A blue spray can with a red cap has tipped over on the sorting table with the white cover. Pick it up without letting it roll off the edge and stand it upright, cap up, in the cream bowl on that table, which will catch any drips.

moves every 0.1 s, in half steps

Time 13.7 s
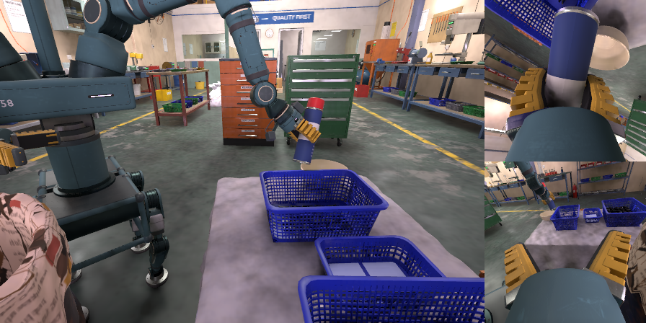C522 R399536367598507520520499402087e321461324 L551554434574568498473531591051e480445448

L522502522509506491500
L507500508
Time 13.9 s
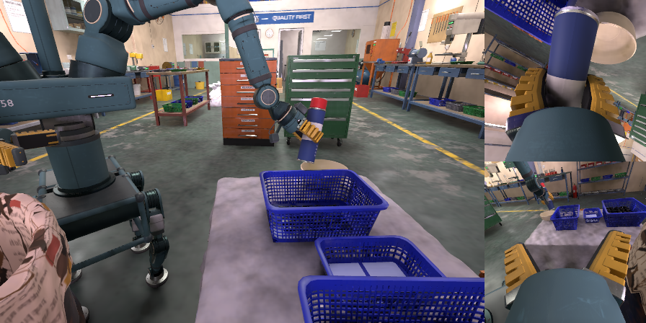C522 R399536367598507520520499402087e321461324 L554555437576565499477529593051e481447448

hold
hold
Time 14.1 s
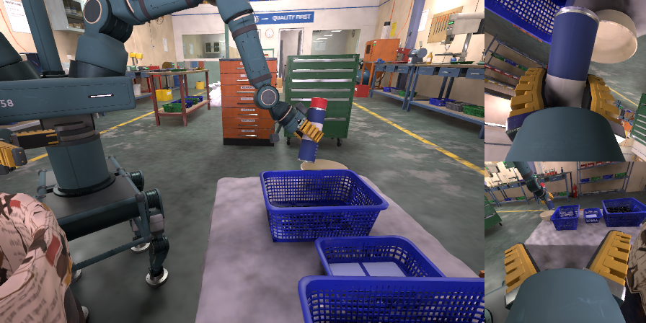C522 R399535367598507520520499402087e321461324 L554555437576565499477529593051e481447449

L513502513504502496500
L530508526508506493500
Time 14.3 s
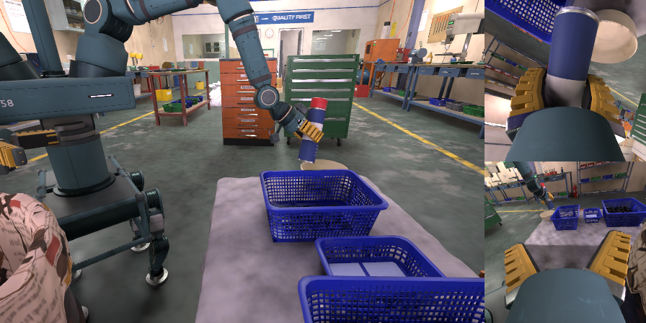C522 R399536367598507520520499402087e321461324 L555555438577564499478528593051e481448449

L545522543515512489500
L550538548521516484500
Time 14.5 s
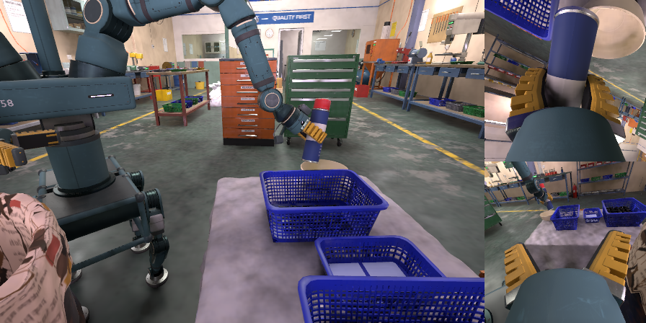C522 R399536367598507520520499402087e321461324 L559556441578563499480526595051e482452450

L554556554525518480500
L554566552524520478500
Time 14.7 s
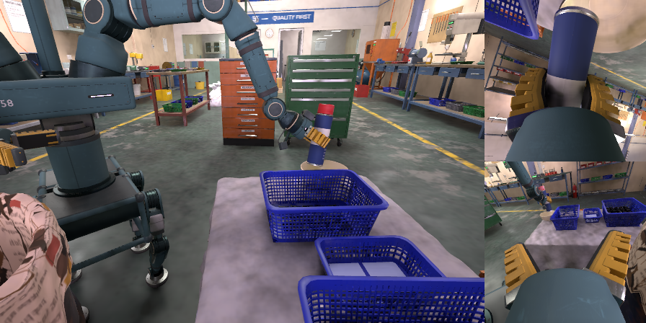C522 R399536366598507520520499402087e321461324 L566562447583556499490517598051e484461452

L546568547523518480500
L535566536521516482500
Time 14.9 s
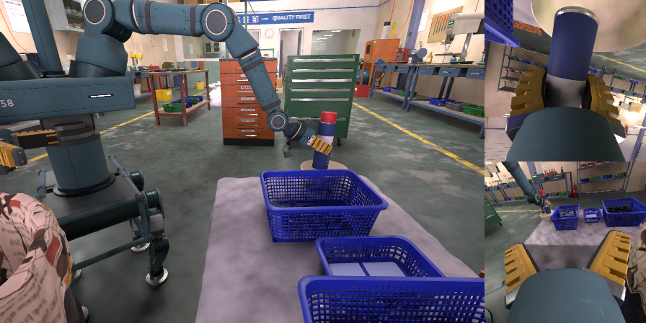C522 R399536367598507520520499402087e321461324 L571570453586550498497509600051e484473455

L519562519513510489500
L509562509506506496500
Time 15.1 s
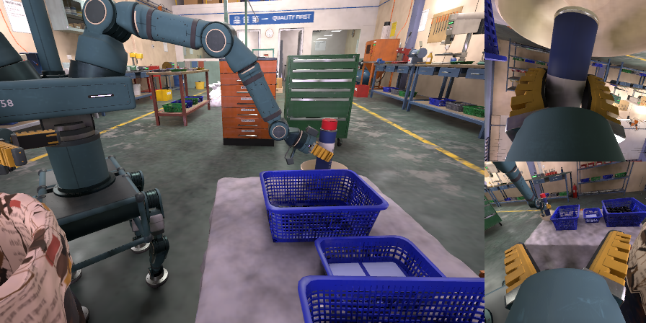C522 R399536367598507520520499402087e321461324 L574577455588547497502503600051e483484457

L504552504502502498500
L500540500
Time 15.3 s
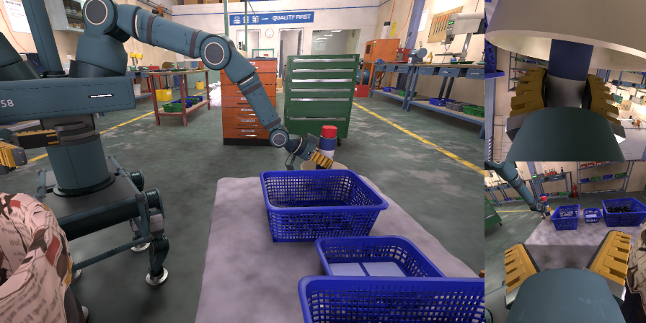C522 R399536367598507520520499402087e321461324 L574582456589546496503503600051e481491458

L498528500
L498516500
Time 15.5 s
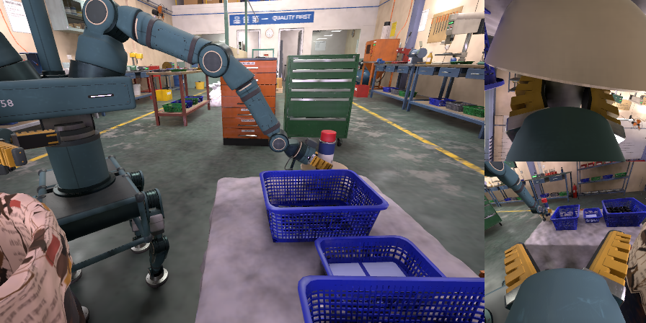C522 R399536367598507520520499402087e321461324 L574585456589546496503502600051e479496458

hold
hold
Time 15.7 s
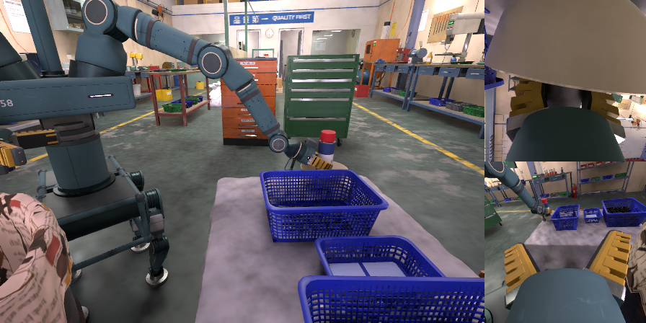C522 R399535367598507520520499402087e321461324 L574585456589545496503503600051e479497458

hold
hold
L500510500500500502535
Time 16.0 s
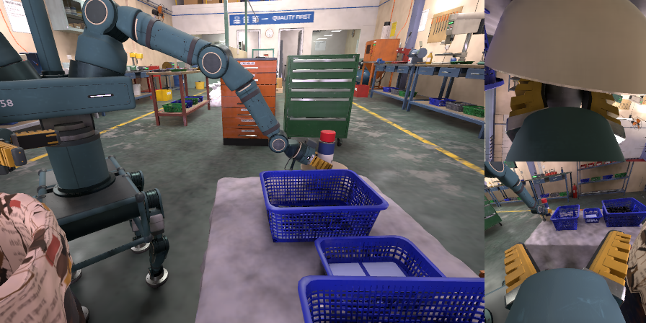C522 R399536367598507520520499402087e321461324 L574585456589545496503503600051e479496458

hold
hold
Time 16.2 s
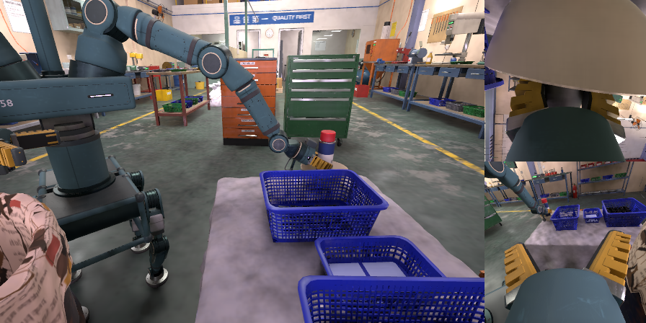C522 R399535367598507520520499402087e321461324 L574585456589545496503503600051e479497458

hold
hold
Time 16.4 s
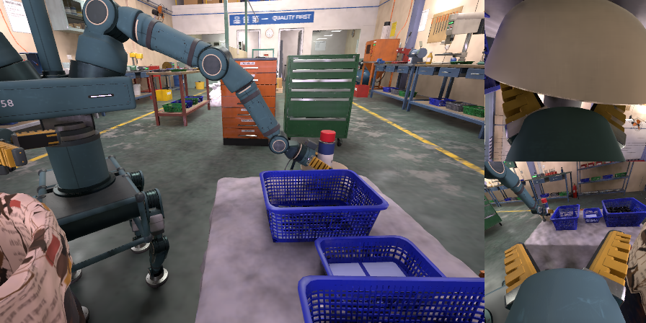C522 R399536367598507520520499402087e321461324 L574587456589546496503503600087e479498459

hold
L494496498
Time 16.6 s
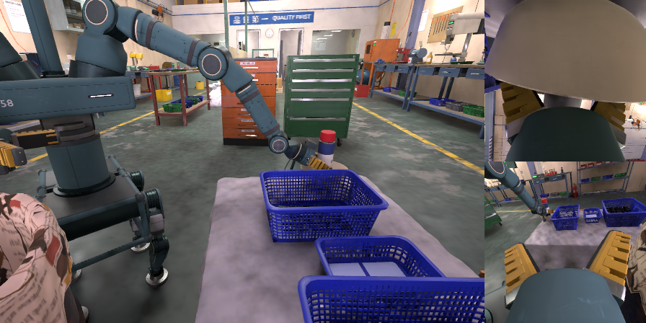C522 R399535367598507520520499402087e321461324 L574587456589546496503503600087e479498459

L484486499
L470472500
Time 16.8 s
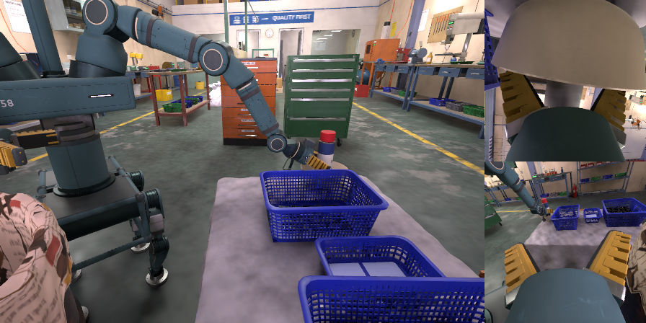C522 R399535367598507520520499402087e321461324 L572585456589546496503503600087e480494458

L458464501
L446454502
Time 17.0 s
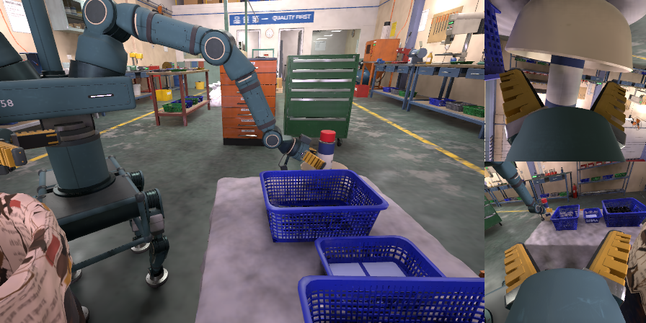C522 R399536367598507520520499402087e321461324 L568582456589546496503503600087e482487457

L434442503
L428438503
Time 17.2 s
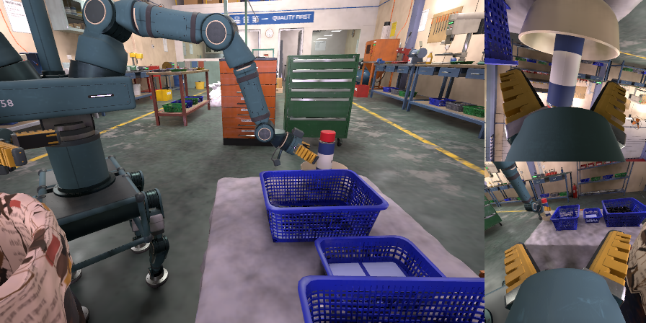C522 R399536367598507520520499402087e321461324 L560574456589546496503503600087e484476455

L430440503
L438446503
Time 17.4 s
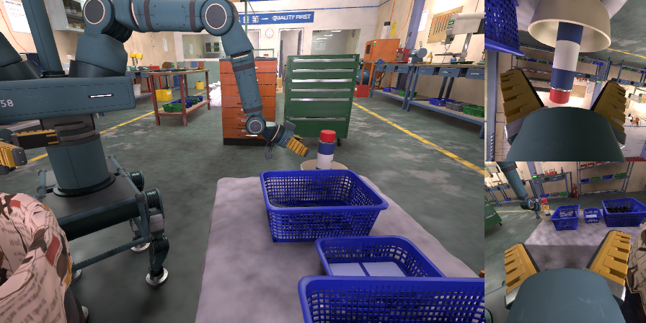C522 R399536367598507520520499402087e321461324 L553568457589546496503503600087e484467454

L450456504
L464470501
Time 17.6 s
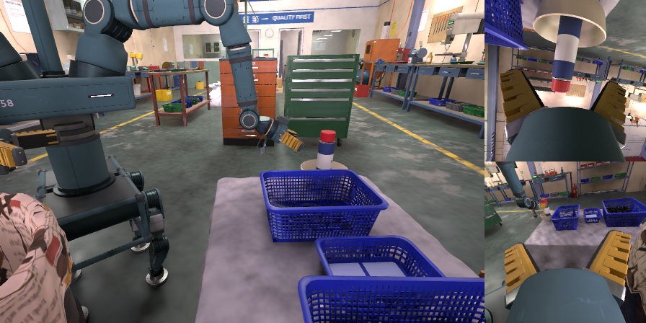C522 R399536367598507520520499402087e321461324 L548564457589546496503503600087e484460454

L484488501
hold
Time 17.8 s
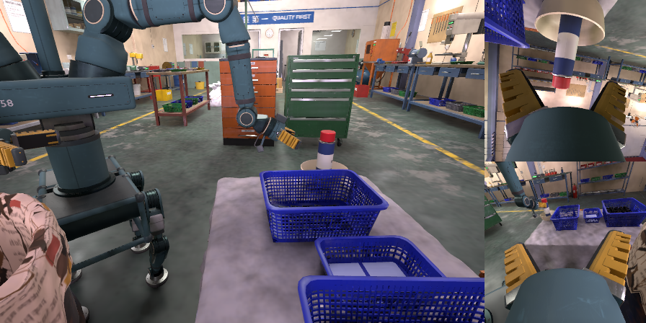C522 R399536367598507520520499402087e321461324 L547563457589546496503503600087e484458454

hold
L500500500
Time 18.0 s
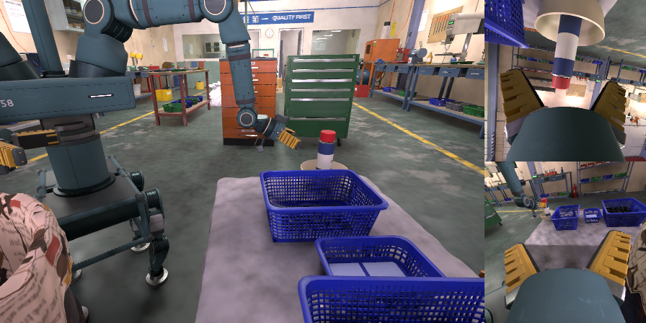C522 R399536367598507520520499402087e321461324 L547563457589546496503503600087e484458454

hold
hold
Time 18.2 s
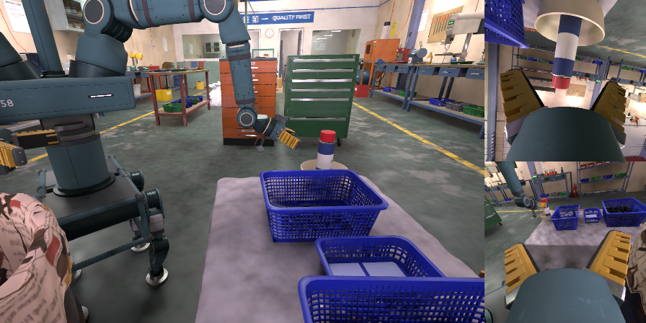C522 R399536367598507520520499402087e321461324 L547563457589546496503503600087e484458454

hold
hold
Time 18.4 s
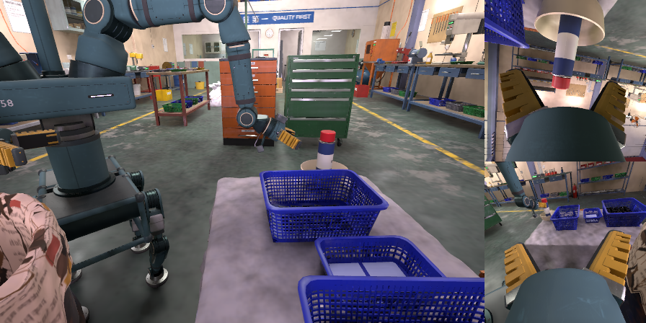C522 R399536367598507520520499402087e321461324 L547563457589546496503503600087e484458454

hold
hold
